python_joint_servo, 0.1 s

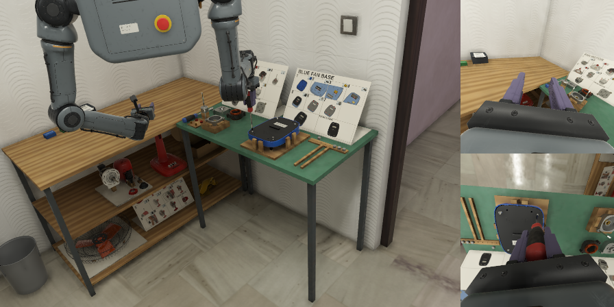R joints -1 -1 18 95 -5 -94 27, 410 -358 232, 0 0 -100, 64 77 0, 30. L joints -5 18 -55 80 52 9 -155, 458 119 272, 99 -8 -6, -8 -100 0, 50. Torso joints 745. Base. Camera -1214 -107 933, 86 -7 -51, -14 -98 -11
right.servo_j([-0.020, -0.010, 0.312, 1.657, -0.083, -1.634, 0.465])
right.gripper.move(0.030)
left.servo_j([-0.081, 0.314, -0.965, 1.399, 0.907, 0.151, -2.699])
left.gripper.move(0.050)
torso.move(0.745)
base.move(0.000, 0.000, 0.000)

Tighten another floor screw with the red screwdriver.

right.servo_j([-0.017, -0.013, 0.322, 1.656, -0.117, -1.635, 0.412])
right.gripper.move(0.000)
